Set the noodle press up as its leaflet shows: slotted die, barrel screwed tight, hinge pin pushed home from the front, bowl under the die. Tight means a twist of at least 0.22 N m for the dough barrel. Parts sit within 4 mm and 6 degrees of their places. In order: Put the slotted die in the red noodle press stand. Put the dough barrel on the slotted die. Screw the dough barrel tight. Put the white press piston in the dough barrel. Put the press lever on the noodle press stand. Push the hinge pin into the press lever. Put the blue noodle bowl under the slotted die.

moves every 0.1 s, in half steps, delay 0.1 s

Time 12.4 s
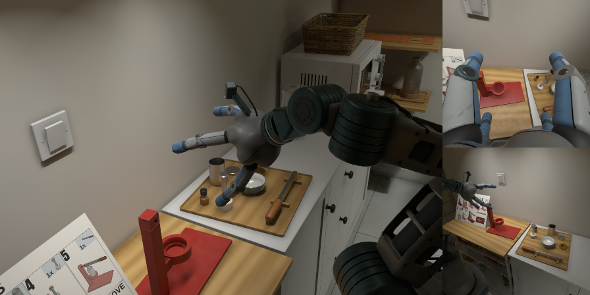C527 R496592423442558557581541541160t500407658i593500658m500593658r407500658e595576375

hold
R500496500
R500484500e500484500
R500466500e500466500
R502452501e498454499
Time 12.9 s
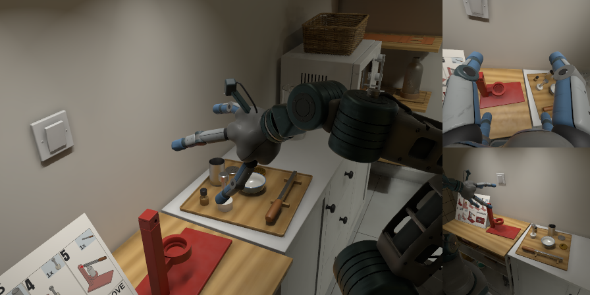C527 R496590423442558557581541541160t500407658i593500658m500593658r407500658e595575375

R502448501e497454497
R500450500e498456499
R500456500e498456499
R500460500e500458500
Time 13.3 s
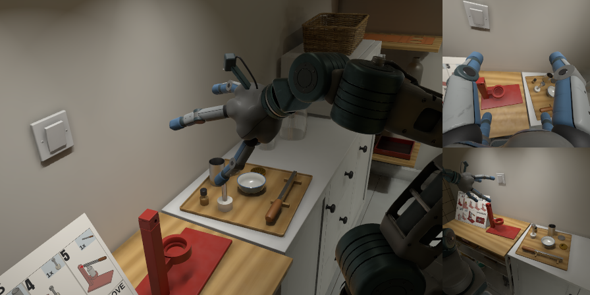C527 R496578423442558557581541541160t500407658i593500658m500593658r407500658e595563374

R500460500e500460500
R500460500e500460500
R500468500e503462503
R500482500e505472504
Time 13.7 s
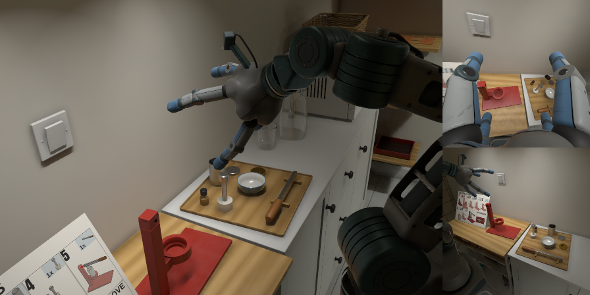C527 R496570423442558557581541541160t500407658i593500658m500593658r407500658e595556374

hold
hold
hold
hold
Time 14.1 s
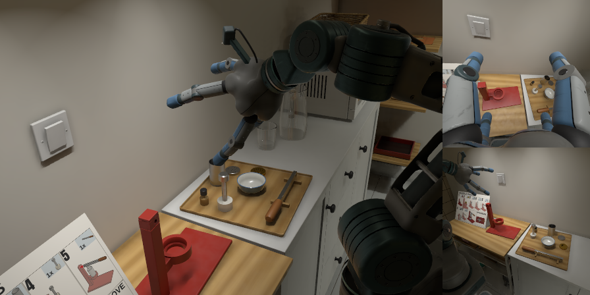C527 R496569423442558557581541541160t500407658i593500658m500593658r407500658e595553375

R505514525499494492500t500502500i498500500m500498500r502500500
R508530550498488483500t500512500i488500500m500488500r512500500
R508542572496482476500
R511548579496480473500t500511500i489500500m500489500r511500500
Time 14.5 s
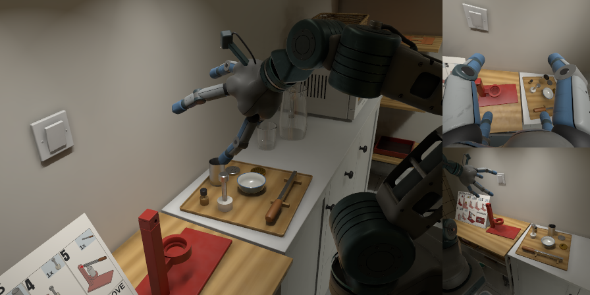C527 R497574429444563553582535546154t500414658i587500658m500587658r413500658e595555376

R514550584496478473500t500511499i490500499m500490499r510500499
R516552588496476473500t500511500i489500500m500489500r511500500
R517554589498476475500t500511500i489500500m500489500r511500500
R519554588502476476500t500512500i489500500m500489500r511500500
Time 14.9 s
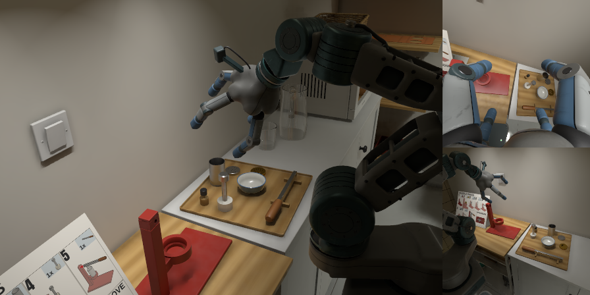C527 R499585447450575543579519559128t500428658i574500658m500574658r426500658e593558387

R518554585505474478500t500512500i489500500m500489500r511500500
R520556583508476478500t500511500i489500500m500489500r511500500
R521558585511476480500t500512500i489500500m500489500r511500500
R520558583515476481500t500512500i489500500m500489500r511500500
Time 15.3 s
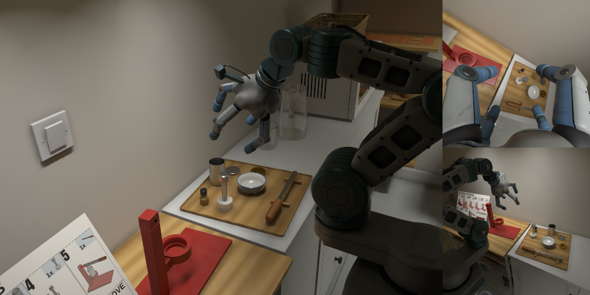C527 R503597465456581538569503572101t500441658i562500658m500562658r438500658e592555401

R521558585517476483500t500512500i488500500m500488500r512500500
R521558585520476482500t500512500i488500500m500488500r512500500
R521556585520476482500t500505500i488500500m500488500r512500500
R521556585518478481500t500505500i494500500m500494500r506500500
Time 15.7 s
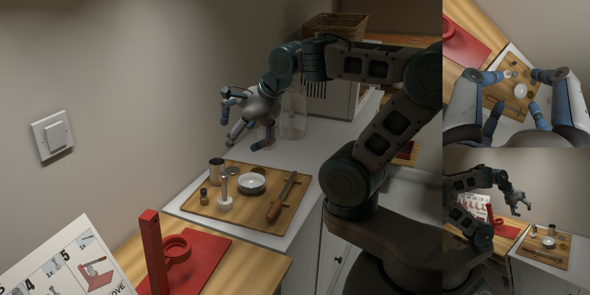C527 R508611485461582541551483584071t500457658i547500658m500547658r453500658e587548410

R521558585517478480500i494500500m500494500r506500500
R521558585517476480500t500505499i495500499m500495499r505500499
R523556586514476480500t500509498i488500497m500488497r512500497
R523556586512476479500t500500499i498500500m500498500r502500500
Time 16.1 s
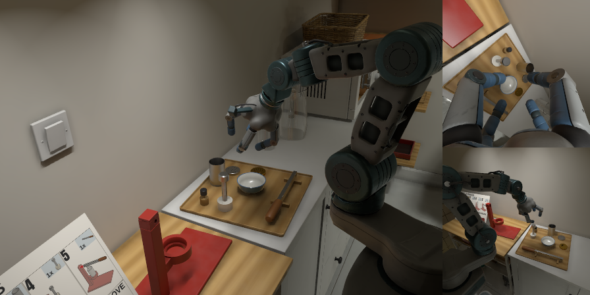C527 R513624502466584542532468589059t500462657i540500657m500540657r460500657e578543423

R520556586508476478500t500497500
R520554583502476476500t500495501i504500501m500504501r496500501
R516552581498476475500
R516548578493478476500
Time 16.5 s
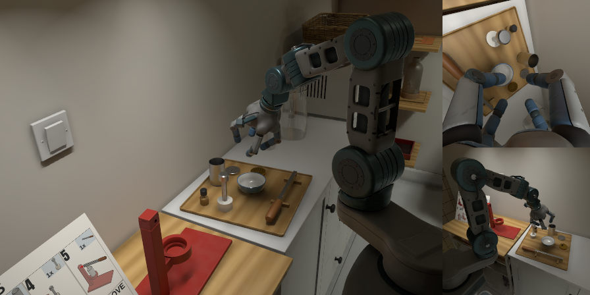C527 R517634517472588538512463592061t500460657i540500658m500540658r460500658e572542437

R516544572488478477500
R515542567485478477500
R512540564482480478500
R512538561481482479500
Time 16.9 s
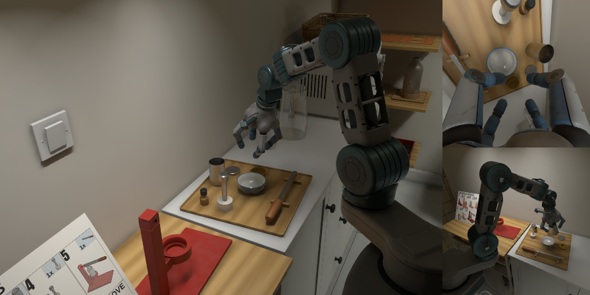C527 R520644532482595525490473596062t500459657i540500657m500540657r460500657e564547457

R512536561480480481500
R512538561480480481500
R510546560480480483500
R510556554481482485500
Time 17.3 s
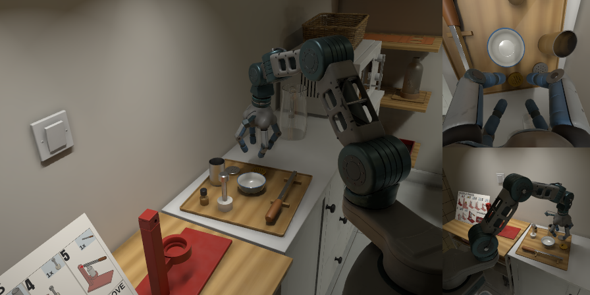C527 R523652544495600508473491596062t500459657i540500657m500540657r460500657e557560476

R509560536488488490500
R503556515
R497534503
hold
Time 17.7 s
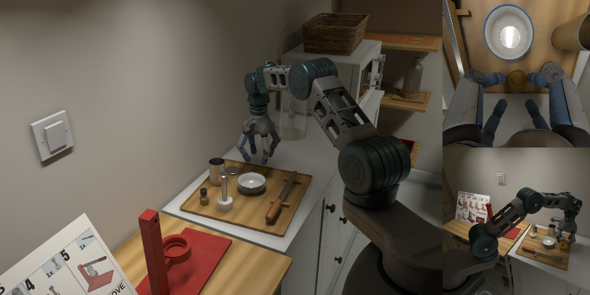C527 R524664550500600499466501594062t500459657i540500657m500540657r460500657e553576488

R499500502
hold
hold
hold
R499520502
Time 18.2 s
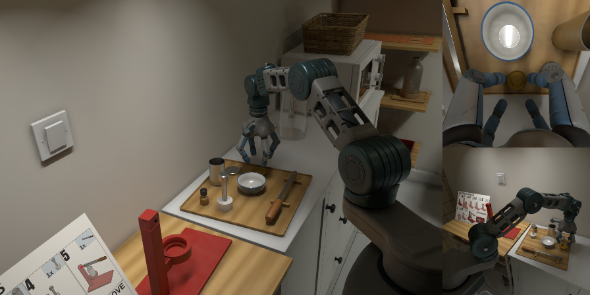C527 R524665550500600500466500594062t500459657i540500657m500540657r460500657e553577488

R499542504
R499552504
R500548503
R500538500
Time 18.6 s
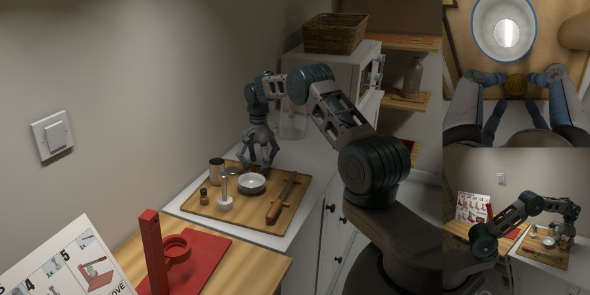C527 R524674551500600500466500594062t500459657i540500657m500540657r460500657e552582490

R500528500
R500516500
hold
hold
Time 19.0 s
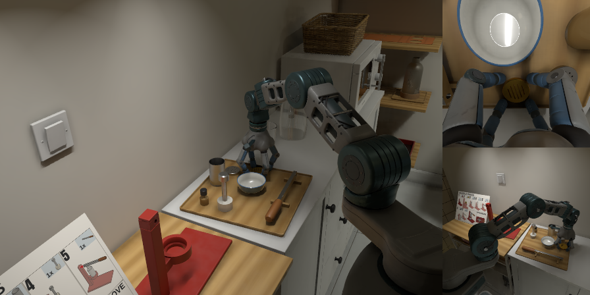C527 R524678551500600500466500594062t500459657i540500657m500540657r460500657e552583491

hold
R500502500
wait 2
Rt500505500i495500500m500495500r505500500
hold
Rm500495500
Rt500505500i495500500m500495500r505500500
Ri495500500m500495500r505500500
Rt500505500i499500500m500500499r505500500
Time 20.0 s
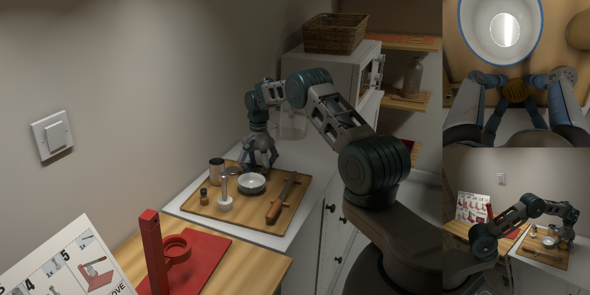C527 R524678551500600500466500594051t500465658i535500658m500535658r465500658e552583491

Rt500506498i490500497m500489497r510500497
Rt500513494i479500491m500478491r521500491
Rt500518491i470500486m500469486r529500486
Rm500471487
Rt500516493
Rt500508498i484500493m500484493r516500493
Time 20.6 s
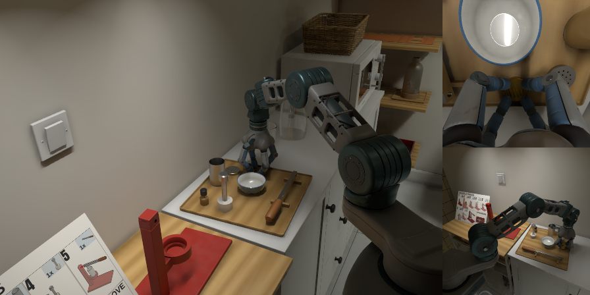C527 R524677551500600501466499594034t500473654i526500654m500526655r474500655e552583491

Rt500509497i483500492m500483492r517500492
Ri482500491m500482491r518500491
Rt500511496i480500490m500480490r520500490
R500510497
R500504497
R500502497
R500498500
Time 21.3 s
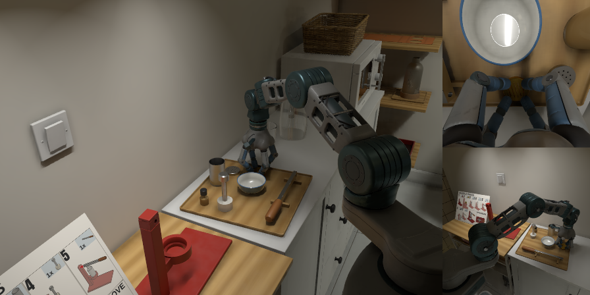C527 R524677551500600500466500594035t500473654i527500655m500526655r473500655e552583491

R500492500
R500488500
R500474500
R500456500
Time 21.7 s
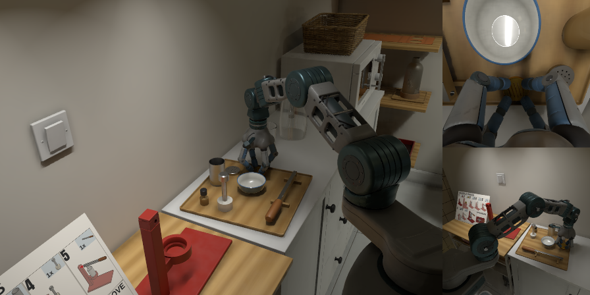C527 R524674551500600500466500594035t500472654i527500655m500526655r473500655e552581490

R500444500
R501444498
R501460498
R500480500
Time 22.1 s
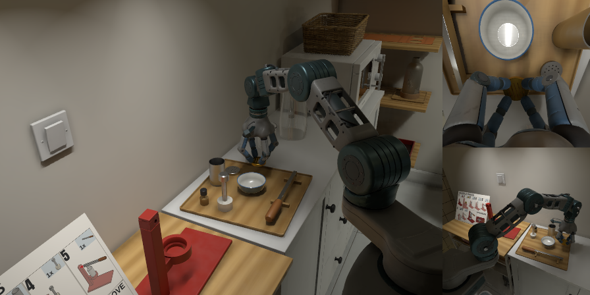C527 R524665551500600501466499594035t500472655i527500655m500526655r473500655e553577489

hold
hold
hold
R492482472500490500500
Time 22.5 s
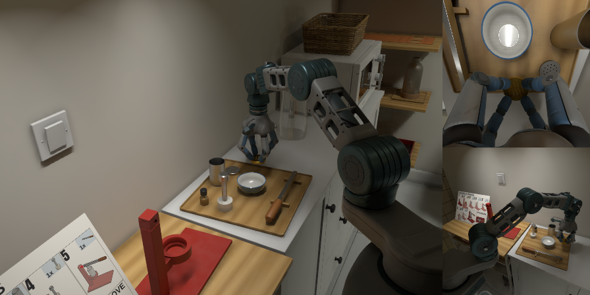C527 R524663551500600500466500594035t500472655i527500655m500526655r473500655e553577488

R482464444500478500500
R474450419500468500500
R473446410500466500500
R472446407498464499500
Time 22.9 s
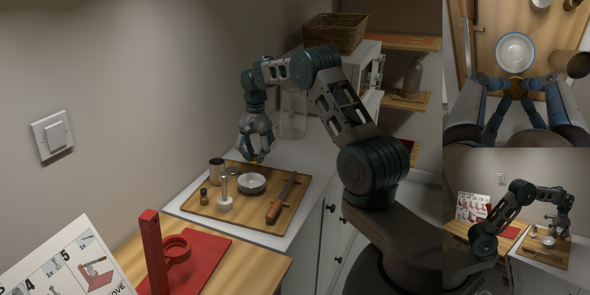C527 R520656538500600501451499587035t500472655i527500655m500526655r473500655e553567481

R471448406498464499500e510446438
R467450405498464499500e510454438
R467452405497464500500
R462456401497462500500
